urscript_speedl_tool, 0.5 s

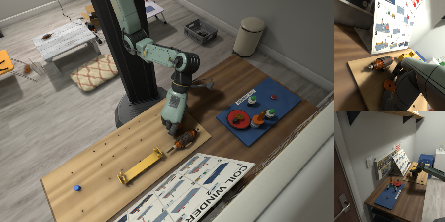R 10 664 355, 0 100 0, -44 0 -90, 20, tips 22 29 128, 23 82 130, 8 53 89, -13 49 79. Base. Camera 673, -4 84 54, 100 5 0

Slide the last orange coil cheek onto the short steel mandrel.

speedl(in_tool([0.054, -0.023, -0.092, 0.00, 0.00, -0.15]), a=5)
rq_move(247)
set_thumb([0.000, 0.003, 0.000])
set_index([0.001, -0.005, 0.000])
set_middle([0.000, 0.000, -0.012])
set_ring([0.000, 0.001, -0.011])
set_base([0.000, 0.000, 0.000])
